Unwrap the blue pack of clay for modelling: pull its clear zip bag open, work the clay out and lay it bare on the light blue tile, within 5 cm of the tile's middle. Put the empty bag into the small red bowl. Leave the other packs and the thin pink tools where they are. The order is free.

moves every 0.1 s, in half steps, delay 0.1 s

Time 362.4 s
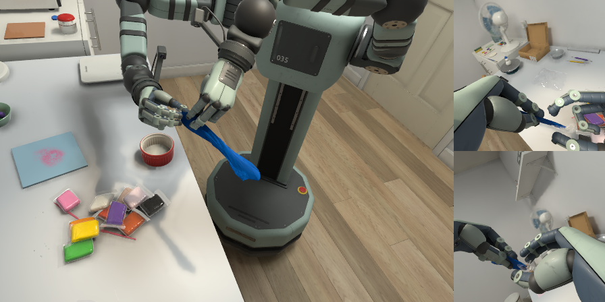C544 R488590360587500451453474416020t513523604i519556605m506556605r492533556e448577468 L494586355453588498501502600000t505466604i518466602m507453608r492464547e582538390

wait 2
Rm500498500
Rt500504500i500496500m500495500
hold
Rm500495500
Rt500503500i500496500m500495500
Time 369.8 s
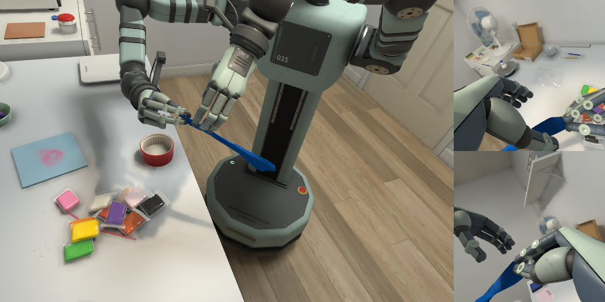C544 R488590360589498454457462418000t515532605i520542605m504541607r492536546e448580464 L498580355462592508517498599061t512498604i518425606m503424605r490426602e585534392

R502498501483496507500 L500512503505522486500t500489500i500507500m500511500r500511500
R502498501483494507500 L500510503505522486500t500489500i500509500m500511500r500510500
R502498501483494507500 L499510502505522486500t500491500i500510500m500505500r500505500
R503498500484496506500 L499510502505520486500t500497500i500505500m500505500r500503500
R503500500485496504500 L500508503504516491500t500497500i500505500
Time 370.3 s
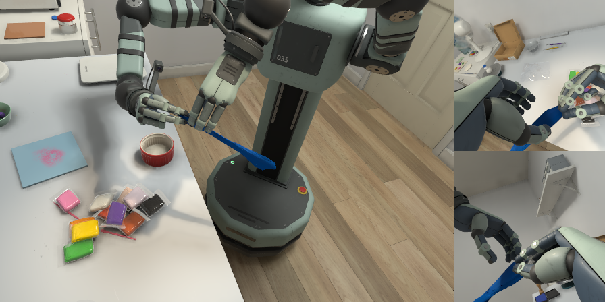C544 R488590361591497459464447423000t515532605i520542605m504540607r492536546e449584459 L497583355478596519535490593035t512484605i518436605m503437605r490438602e581536393

L502502501502510497500t501498500i500502500m500502500
Lt501490498i500506499m500503499r500501500
L504500501500500500500t500499500i500501500m500501500
hold
Lm500499501
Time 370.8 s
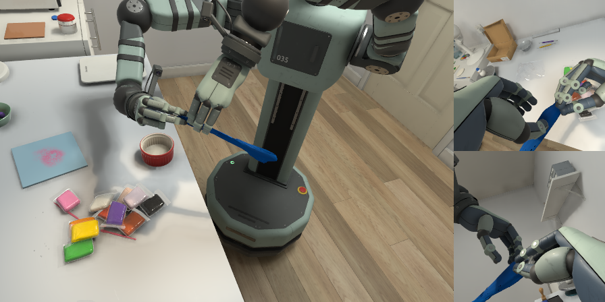C544 R488591360592497460465444425000t515532605i520542605m504540606r492536546e450585458 L497584356480596521539488591028t513480604i518440605m504440605r490439602e581536393

Lm500499500
hold
hold
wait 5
L500506503501494498500
L498512506502490497500
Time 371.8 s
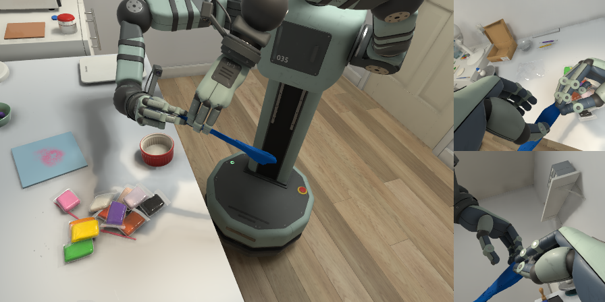C544 R488590360592497460465444425000t515532605i520542605m504540606r492536546e450585458 L497585356480596521538488592030t512482604i518439605m503439605r490439602e580536393

L494516508502488497500
L495514506501488498500
R503498502 L497516508501488498500
L498514506501488498500
L499508504
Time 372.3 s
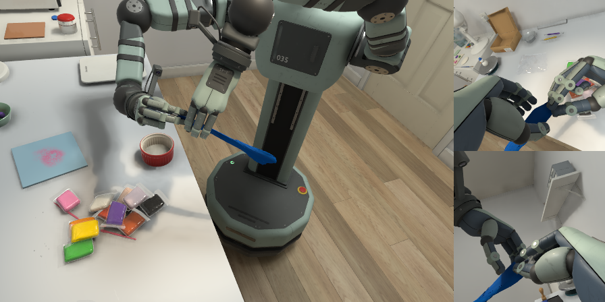C544 R488590361592497460465444425000t515532605i520542605m504540606r492536546e450585458 L495589357480596520526485595030t512482604i518439605m503439605r490439602e575538396

hold
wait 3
Lt500498500i500502500m500502500r500502500
Lt500495500i500505500m500505500r500505500
Li500505500r500505500
Lt500495500i500506500m500505500r500505500
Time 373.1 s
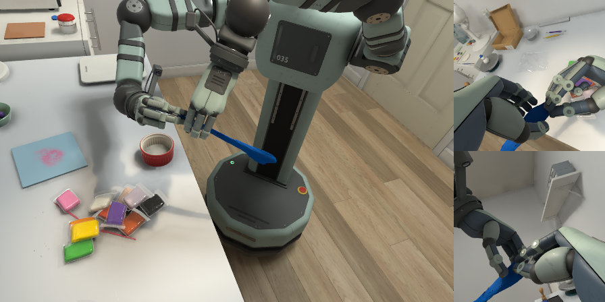C544 R488590361592497460465444425000t515532605i520542605m504540606r492536546e450585458 L495589357480596520526485595023t513478604i518443605m504443605r490443602e574539396

Lt500496500i500506500m500505500r500505500
Lt500496500i500506500m500505500r500505500
Lt500496500i500506500m500505500r500505500
Lt500496500i500506500m500505500r500505500
Lt500496500i500506500m500505500r500505500
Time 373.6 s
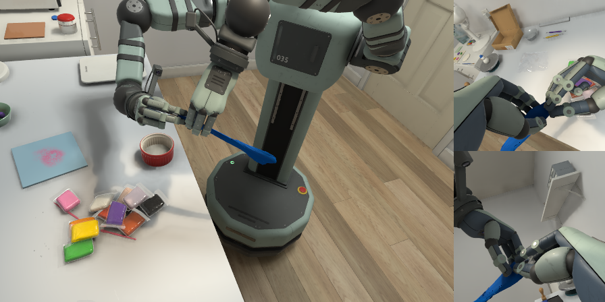C544 R488590361592497460465444425000t515532605i520542605m504540606r492536546e450585458 L495589357480596520526485595009t513472605i518452606m504450605r490450602e574539396

Lt500495500i500506500m500505500r500505500
Lt500495500i500507499m500505500r500506500
Lt500494500i500508498m500505500r500506500
Lm500506499r500506499
Lt500496499i500503499m500506499r500506499
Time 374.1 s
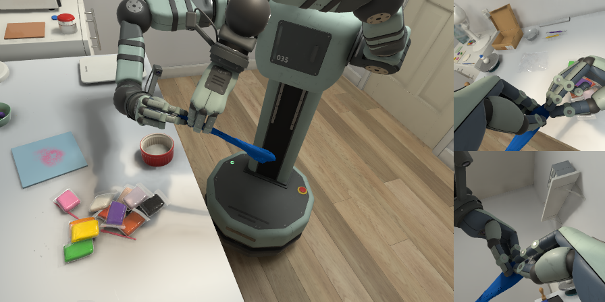C544 R488591361592497460465444425000t515532605i520542605m504540607r492536546e450585458 L495589357480596520526485595003t513472606i518457606m503457606r489458603e574539396

Lt500489497i499506498m500502499
Lt501479493i498511495m500504497
Lt502471489i498515493m501506496
Lt503470487i498516492m501507496
Li499516493
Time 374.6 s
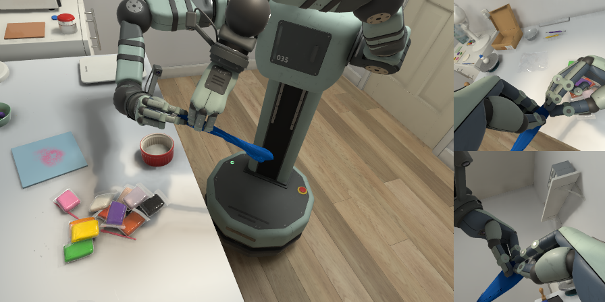C544 R487590360592497460465444425000t514533605i520542605m504541607r492536546e450585458 L495589357480596520526485595000t513469606i517458605m504458605r489460603e574539396

hold
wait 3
Ri499498499m500493496
Rt499507498i500501500m501497497r500499502
Rt498500499i500507501m501504498r500498506
Rt498496500i501510501m501508499
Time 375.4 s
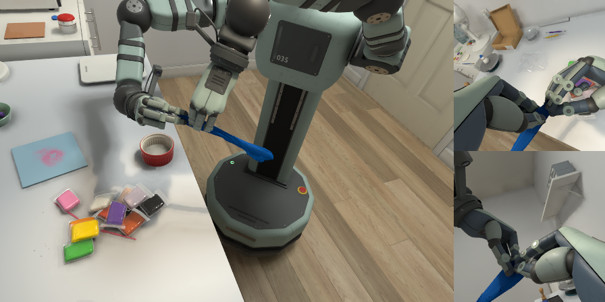C544 R488591361592497460465444425000t514534605i520541605m505543606r492535549e450585458 L495589357480596520526485595000t513469606i517458605m504459605r489460603e574539396

Rt498495500i501510501m500507499r500499505
Rt499495500i500509501m500506499r500500504
Rt500498500i500507501m500504499 Lt502473488
Ri500501500m500501500
Ri500499500m500499501
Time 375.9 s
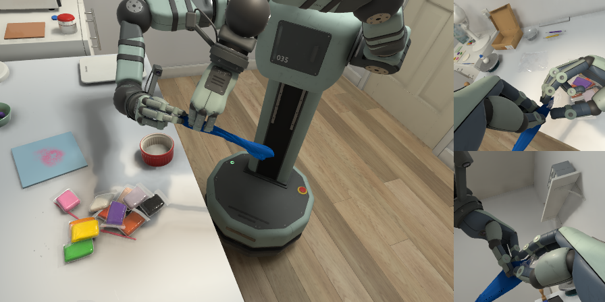C544 R488590361592497460465444425009t513529604i520551605m505550606r492534555e450585458 L495589357480596520526485595000t513469606i517458605m504459605r489461603e574539396

Ri500498500
Rm500499500
Ri500499500
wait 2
R494498505t500496500i500504500m500504500
R487498508t500494500i500506500m500506500
R483500510
R486500509
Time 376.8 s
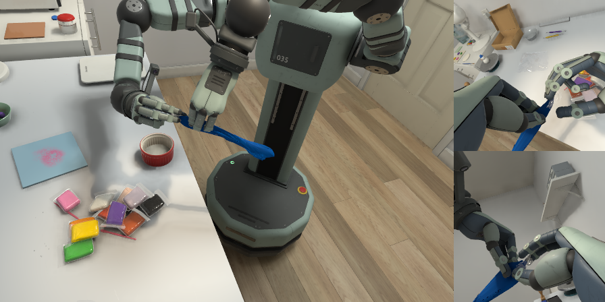C544 R484591362592497460465444425019t513524604i520555605m505555605r492534555e450585459 L495589357480596520526485595000t513469606i517458605m504459605r489461603e574539396

R493498507
hold
hold
hold
hold
R504498498514498501500
